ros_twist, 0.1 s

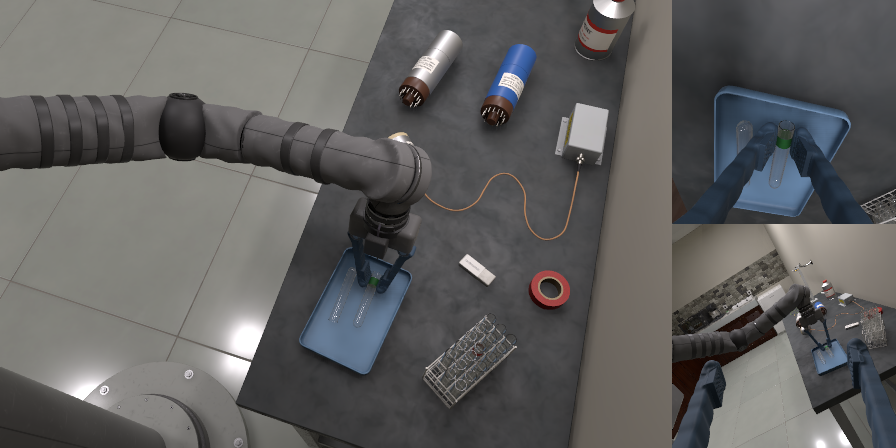R 348 -240 325, 38 92 -7, 86 -38 -34, 124. L 602 225 23, -10 -24 -97, 93 -37 0, 15. Camera 579 -127 939, -4 45 -89, 100 1 -4

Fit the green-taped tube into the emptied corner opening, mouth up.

right_twist: {linear: {x: 0.000, y: 0.000, z: 0.000}, angular: {x: 0.00, y: 0.00, z: 0.00}}
right_gripper: {position: 0.124}
left_twist: {linear: {x: -0.001, y: -0.001, z: 0.080}, angular: {x: 0.08, y: -0.04, z: 0.00}}
left_gripper: {position: 0.009}
